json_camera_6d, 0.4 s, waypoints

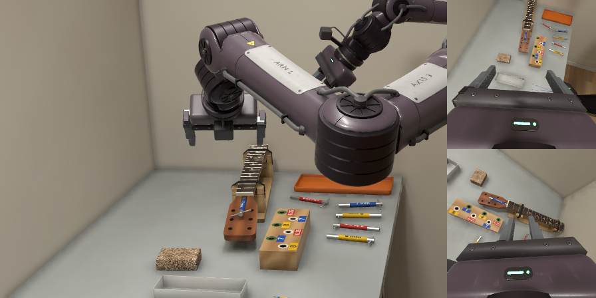R 192 -122 1738, -67 65 37, -21 -64 74, 30. L 4 -20 1335, 4 44 90, 100 -1 -4, 110. Camera 711, -7 -96 -29
{"right": {"position": [0.192, -0.122, 1.738], "rotation": [-0.716, -0.420, -0.557, -0.206, -0.636, 0.744], "gripper": 0.030}, "left": {"position": [0.004, -0.020, 1.335], "rotation": [0.007, -0.897, 0.441, 0.999, -0.011, -0.037], "gripper": 0.110}}

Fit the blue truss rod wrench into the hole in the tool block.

{"right": {"position": [0.136, -0.055, 1.727], "rotation": [-0.714, -0.057, -0.698, -0.518, -0.627, 0.581], "gripper": 0.030}, "left": {"position": [0.003, -0.019, 1.336], "rotation": [0.007, -0.898, 0.441, 0.999, -0.011, -0.037], "gripper": 0.110}}
